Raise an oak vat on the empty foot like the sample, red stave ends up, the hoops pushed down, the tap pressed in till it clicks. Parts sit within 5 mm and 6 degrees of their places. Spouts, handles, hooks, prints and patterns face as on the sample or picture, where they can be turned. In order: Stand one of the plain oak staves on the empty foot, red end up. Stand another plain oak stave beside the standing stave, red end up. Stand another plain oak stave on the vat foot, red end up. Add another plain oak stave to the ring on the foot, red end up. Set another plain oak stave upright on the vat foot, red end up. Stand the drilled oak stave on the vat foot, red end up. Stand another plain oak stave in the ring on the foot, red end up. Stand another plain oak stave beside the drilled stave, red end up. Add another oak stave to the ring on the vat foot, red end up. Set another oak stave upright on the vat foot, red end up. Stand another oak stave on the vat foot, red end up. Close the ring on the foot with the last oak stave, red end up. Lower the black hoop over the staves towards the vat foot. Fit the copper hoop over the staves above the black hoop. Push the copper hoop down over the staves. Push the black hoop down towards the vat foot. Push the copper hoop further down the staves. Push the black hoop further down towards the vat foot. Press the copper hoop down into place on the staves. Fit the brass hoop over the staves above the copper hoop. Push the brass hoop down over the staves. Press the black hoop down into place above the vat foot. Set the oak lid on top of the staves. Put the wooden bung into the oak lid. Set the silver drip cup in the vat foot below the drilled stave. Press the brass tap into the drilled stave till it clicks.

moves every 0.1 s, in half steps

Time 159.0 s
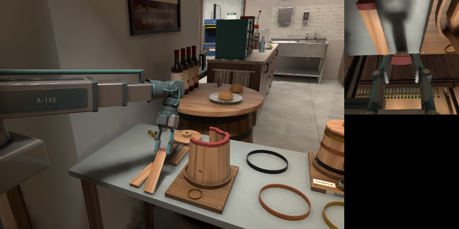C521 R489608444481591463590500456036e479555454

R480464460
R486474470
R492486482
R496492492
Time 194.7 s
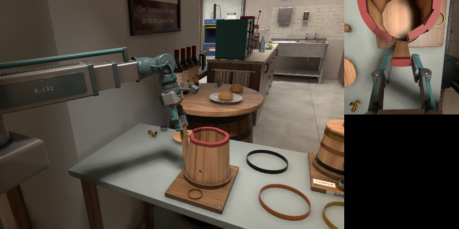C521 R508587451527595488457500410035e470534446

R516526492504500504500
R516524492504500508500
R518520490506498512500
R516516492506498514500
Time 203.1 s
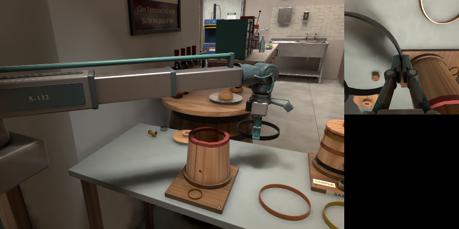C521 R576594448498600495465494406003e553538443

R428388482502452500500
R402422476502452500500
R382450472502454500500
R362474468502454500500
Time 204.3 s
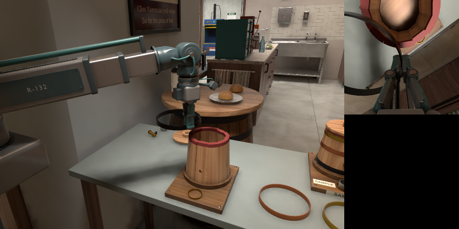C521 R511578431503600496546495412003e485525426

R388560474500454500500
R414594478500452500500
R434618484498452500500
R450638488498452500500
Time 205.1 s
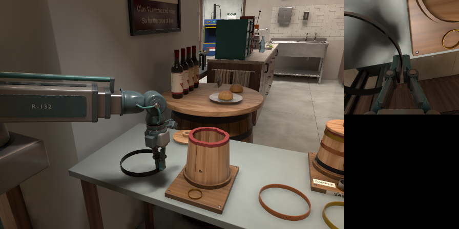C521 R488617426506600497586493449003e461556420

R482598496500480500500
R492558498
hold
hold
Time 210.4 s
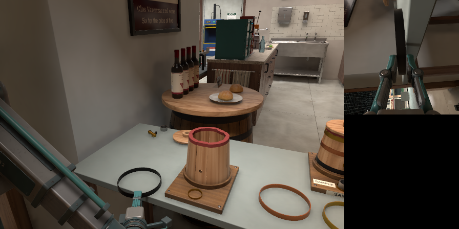C521 R469636410493507600501600493016e455616360

hold
hold
hold
R500482500
R502460500
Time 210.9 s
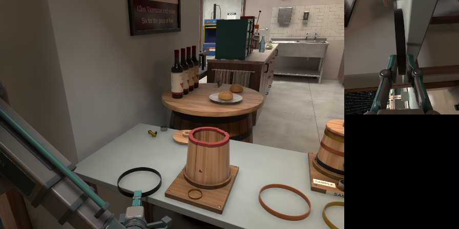C521 R469635410493507599501600493015e455616360

R508424500
R518394502
R530368502
R538354504
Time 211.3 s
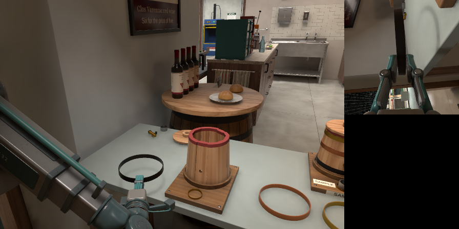C521 R473618411492508599501600492015e457602361

R544348504
R548348504
R562364504
R578386506
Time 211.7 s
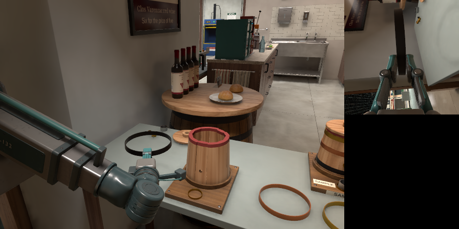C521 R481593411492508599501600492015e462581361

R602418508
R626448510
R644472510
R656488513
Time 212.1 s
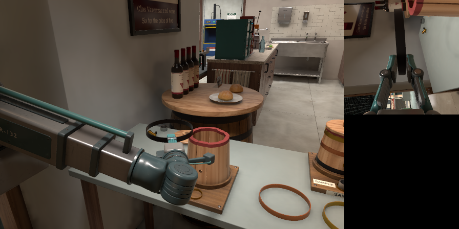C521 R502584413492508599501600493015e480573362

R662496513
R660500515
R638500510
R606500508
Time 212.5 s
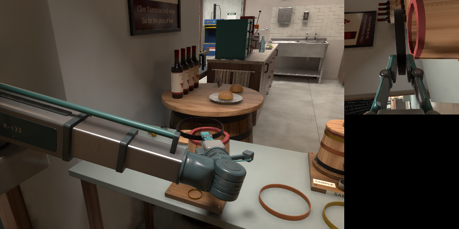C521 R528584415492507599501600493015e506574363

R562500504
R528498502
hold
hold
R500500500
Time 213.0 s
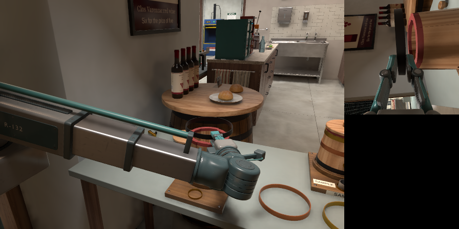C521 R533584416493507599501600493015e513574363

hold
R500504500
R500512500502500500500
R500530500
R500552500
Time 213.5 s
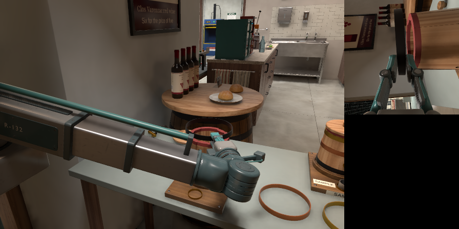C521 R533586416493507600501600493015e513576363

R500574500
R500590500
R500596500
R500598500
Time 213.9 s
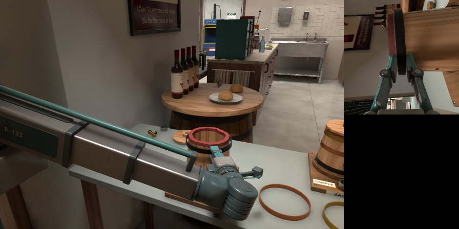C521 R533600416493506600501600494015e514588363

R500586500
R500568500
R500548500
R500534500
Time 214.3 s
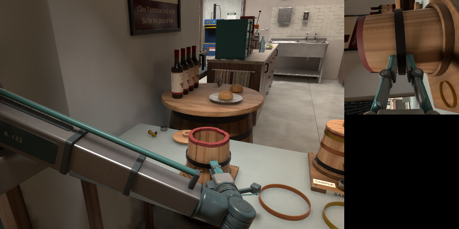C521 R533612416493506600501600494015e514599363

R500526500
R500524500
R500522500
R500524500
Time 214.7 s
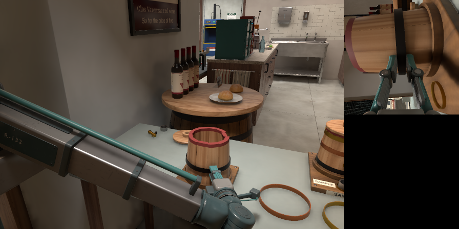C521 R533617416493506600501600494015e515603363

R500522500
R500518500
R500512500
hold
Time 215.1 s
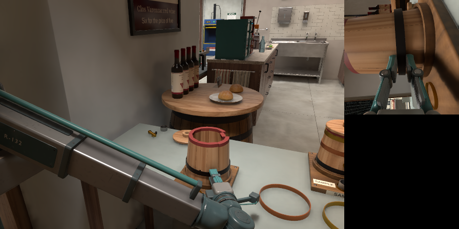C521 R533620416493506600501600494015e515606363

hold
hold
R500500500500500500510
R500500500500500500506
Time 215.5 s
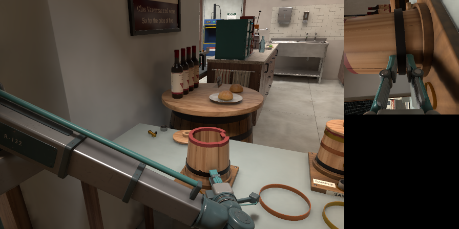C521 R533620416493506600501600494017e515606363

hold
hold
hold
hold
R500500498
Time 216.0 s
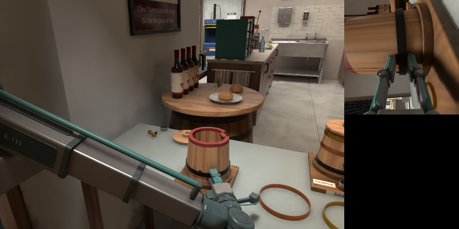C521 R533620416493506600501600494022e515606363

R500498490
R502494482498500498500
R502476474490500496500
R502450472476500494503
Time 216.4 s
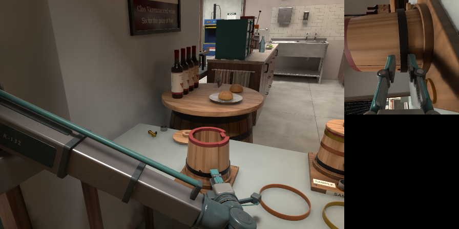C521 R533618413493509599502600491022e515605361

R500414478458498490500
R500382488444496488500
R500362496434496484500
R500356498430496484500
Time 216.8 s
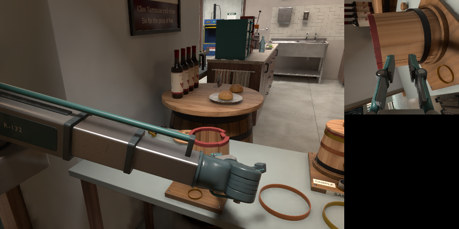C521 R534599411493541591510591460025e514576362

R500354496430496484500
R500354496430494486500
R500354496432492486500
R500352496430490486500
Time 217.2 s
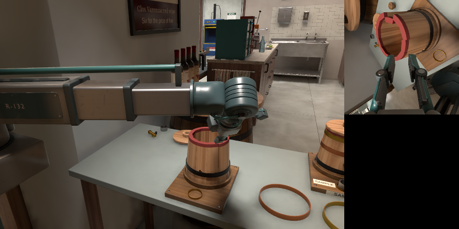C521 R534574410495574567519567428025e512538373

R500352494430490488500
R500356498430490490500
R492378518430490490500
R482406546432490492500
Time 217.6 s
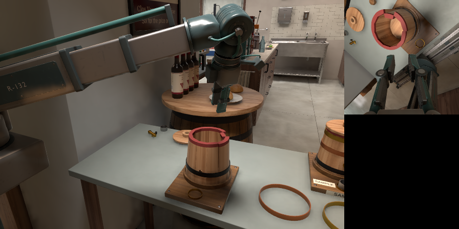C521 R533551411498595532527531409025e511506389

R472444574434488494500
R466474588442490494500
R474492568460492496500
hold
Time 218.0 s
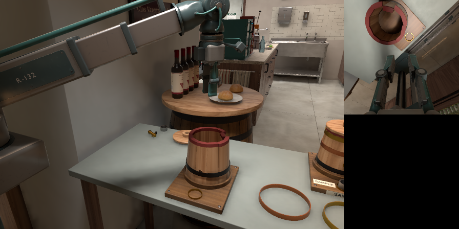C521 R528546423500600501533501405025e505497416

hold
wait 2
R500502502
hold
hold
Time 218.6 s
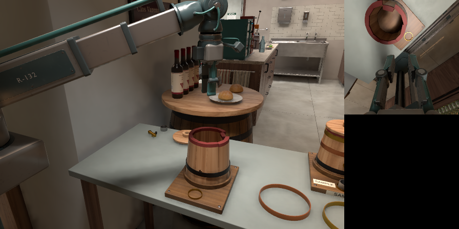C521 R528546424500600500533500406025e504497419

R502502500
hold
hold
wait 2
R502514506500504500475
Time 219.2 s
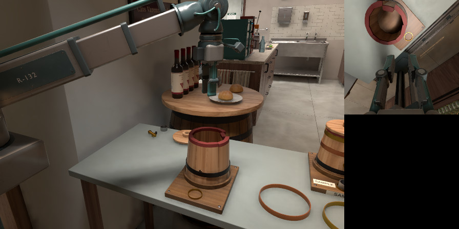C521 R528547424500600500533500406025e505497419

R508532514500506500500
R518564528500512500500
R526592540500518500500
R532618550500524500500
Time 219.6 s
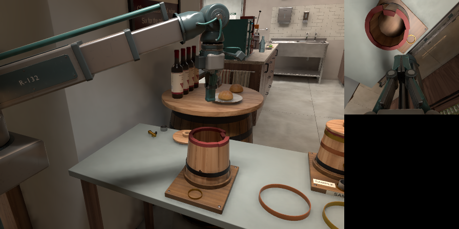C521 R530555427500600500527500404000e507505422

R534630554500526500500
R534632554500526500500
R532626550500524500500
R526612538500518500500
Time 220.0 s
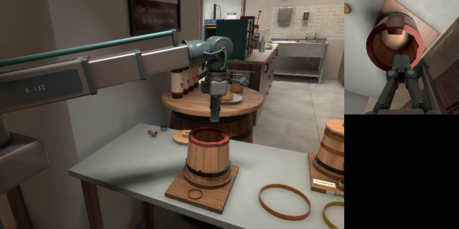C521 R536577436499600500513500401000e512523430

R518596528500512500500
R516568514
R516542506500504498500
R522520502
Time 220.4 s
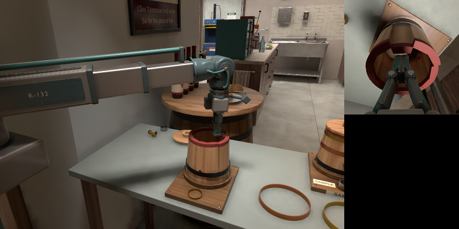C521 R539590440499600500507500400000e515534433

R524506502
R522502502
R518500502
hold
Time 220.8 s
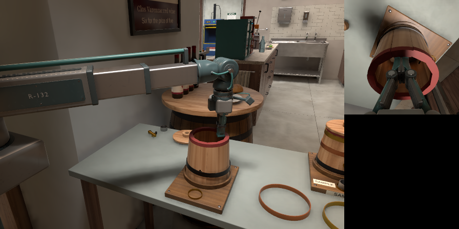C521 R543591440500600500507500400000e519535433

hold
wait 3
R500498500
R496490500
R492476498
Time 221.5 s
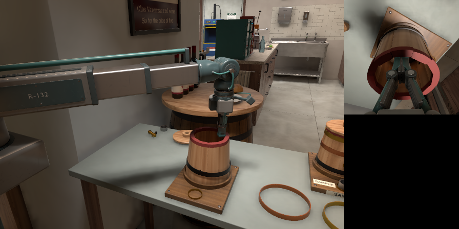C521 R543591440500600500507500400000e519535433

R482440498
R470402498500500500524
R452372498
R438356498
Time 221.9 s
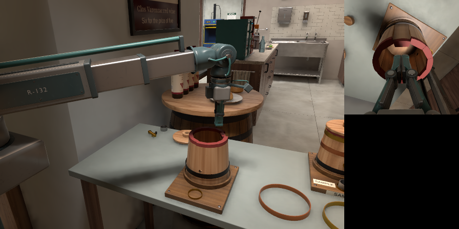C521 R539577440500600500507500400004e515523433

R428350498
R426352498
R434372498
R448400498
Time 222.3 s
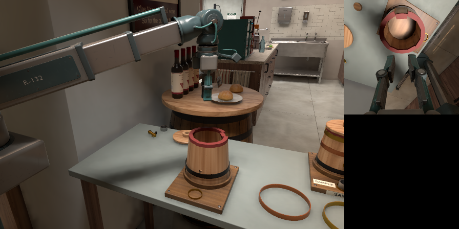C521 R527553439501600500507500400024e504503432

R468440498
hold
hold
hold
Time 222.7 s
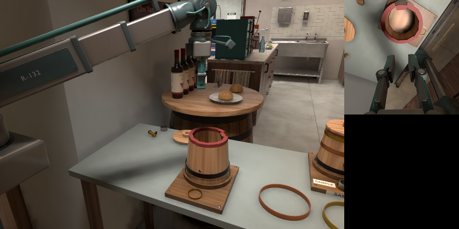C521 R523545439500600500507500400024e500496432

hold
R506514500500500500476
R512532500
R526566502
R538596502
